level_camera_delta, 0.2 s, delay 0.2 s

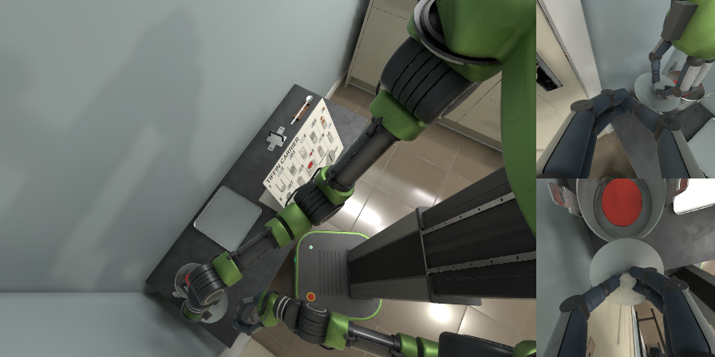R -225 938 -32, 0 100 0, 67 0 74, 12, tips 0 -15 145, 12 13 147, -12 15 146. L -124 896 -74, -78 53 -32, -38 0 93, 0, tips 0 4 145, 12 -5 146, -12 -4 147. Base. Camera 1937, -4 92 38, 100 4 0

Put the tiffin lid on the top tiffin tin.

R465500533504500499488t500516493i500488495m500487495 L500500500500500500501t500499500i500501500m500502499
